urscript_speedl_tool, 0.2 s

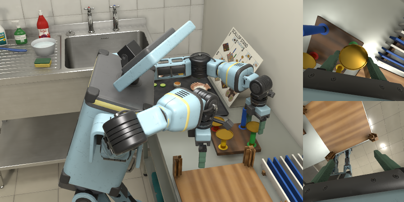R 152 902 1043, 0 100 0, -2 0 -100, 110. L 434 1066 1402, 0 100 0, 41 0 -91, 74. Base. Camera 2092, -1 55 83, 100 1 0

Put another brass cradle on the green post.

speedl(in_tool([0.000, 0.000, 0.000, 0.00, 0.00, 0.00]), a=5) # right
rq_move(0) # right
speedl(in_tool([0.001, 0.000, 0.022, 0.00, 0.00, 0.00]), a=5) # left
rq_move(96) # left
set_base([0.000, 0.000, 0.00])
